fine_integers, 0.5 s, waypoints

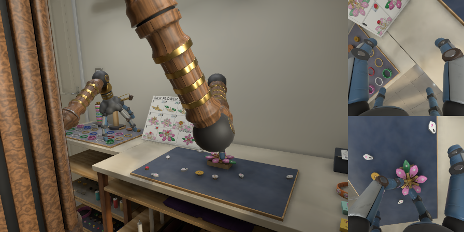R 637 -193 101, 0 0 -100, 55 -84 0, 26, tips 0 -21 179, 135 0 166, 0 24 179, -135 0 166. L 583 354 144, 34 0 -94, 0 -100 0, 195, tips 0 110 179, 110 0 179, 0 -110 179, -110 0 179. Base. Camera -298 -603 470, 81 55 -21, 55 -83 -4
63737,-19276,10117,-30096,-8940,-75,2569,0,-2145,17867,13457,3,16609,0,2384,17938,-13508,1,16608,58260,35407,14390,-30933,17,-5433,19540,0,10975,17884,10970,1,17886,2,-10977,17883,-10980,4,17881,0,0,0

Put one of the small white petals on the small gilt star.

52654,-10333,11169,-26100,-17464,-31,2547,0,-2204,17870,14553,2,15819,0,2218,17875,-14572,1,15833,58208,35426,14413,-30922,19,-5440,19540,0,10975,17884,10970,1,17886,2,-10977,17883,-10980,4,17881,-6,-4,0
